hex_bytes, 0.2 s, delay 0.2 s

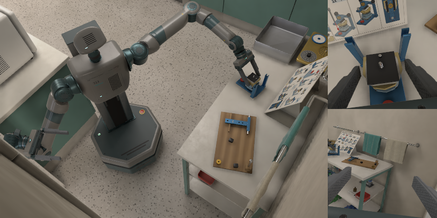R -607 1254 600, 99 8 -8, -8 -3 -100, 128. L 429 1467 1104, 44 76 -48, -74 0 -68, 92. Base. Camera 1551, -7 85 53, 100 8 0

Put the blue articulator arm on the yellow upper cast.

8008008008008008000008EC87E66983980B7C047D800800800
